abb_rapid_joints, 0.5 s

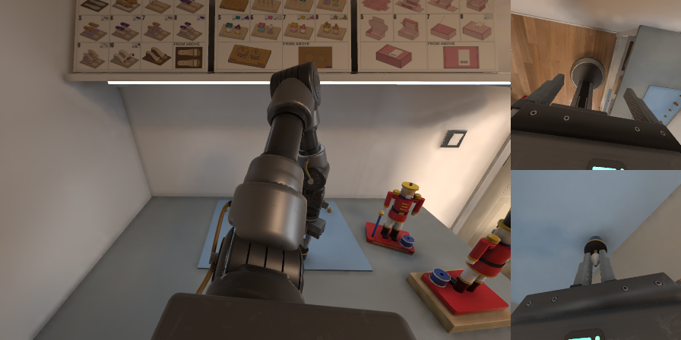R joints 13 126 -126 125 16 1 14, -69 -597 84, 0 -1 -100, -82 57 0, 14. L joints 160 -12 -137 77 -27 79 -163, 456 -24 504, 0 0 -100, 0 -100 0, 110. Torso joints 712. Base. Head -85 28. Camera 58 -91 637, 8 -88 -47, -100 -9 0
T_ROB_R: MoveAbsJ [13.1,126.2,-126.1,124.9,16.4,1.4,14.3], vmax, fine, tool0;
T_ROB_R: g_MoveTo 14.5;
T_ROB_L: MoveAbsJ [160.3,-12.0,-137.4,77.1,-27.1,79.4,-162.9], vmax, fine, tool0;
T_ROB_L: g_MoveTo 110.0;
Set_torso [712.4];
Set_base [0.0,0.0,0.0];
Set_head [-85.0,27.8];

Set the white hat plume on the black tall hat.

T_ROB_R: MoveAbsJ [14.2,124.4,-126.9,124.3,16.6,0.2,14.4], vmax, fine, tool0;
T_ROB_R: g_MoveTo 26.2;
Set_base [0.1,0.0,0.0];
